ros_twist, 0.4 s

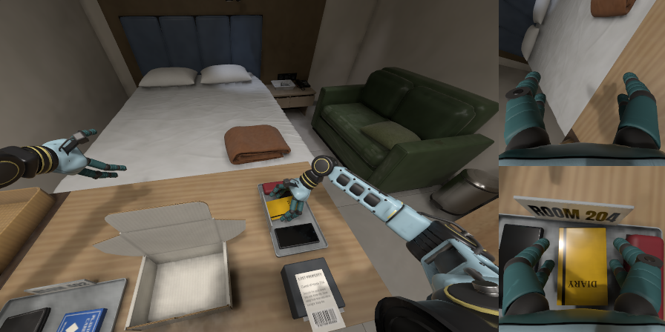R 449 -194 814, -5 57 -82, 100 10 0, 89, tips 19 -53 131, 19 52 131, -19 52 131, -19 -52 131. L 581 347 1047, 79 -19 -58, -59 -48 -65, 112, tips 19 66 131, 19 -66 131, -19 -66 131, -19 66 131. Base. Camera 133 -14 1369, 70 -13 -70, -18 -98 0

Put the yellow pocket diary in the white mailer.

right_twist: {linear: {x: -0.001, y: 0.000, z: -0.010}, angular: {x: 0.00, y: 0.00, z: 0.00}}
right_gripper: {position: 0.090}
right_thumb: {thumb_x: 0.000, thumb_y: 0.000, thumb_z: 0.000}
right_index: {index_x: 0.000, index_y: 0.000, index_z: 0.000}
right_middle: {middle_x: 0.000, middle_y: 0.000, middle_z: 0.000}
right_ring: {ring_x: 0.000, ring_y: 0.000, ring_z: 0.000}
left_twist: {linear: {x: 0.000, y: 0.001, z: 0.000}, angular: {x: 0.00, y: 0.00, z: 0.00}}
left_gripper: {position: 0.112}
left_thumb: {thumb_x: 0.000, thumb_y: 0.000, thumb_z: 0.000}
left_index: {index_x: 0.000, index_y: 0.000, index_z: 0.000}
left_middle: {middle_x: 0.000, middle_y: 0.000, middle_z: 0.000}
left_ring: {ring_x: 0.000, ring_y: 0.000, ring_z: 0.000}
cmd_vel: {linear: {x: 0.000, y: 0.000}, angular: {z: 0.000}}
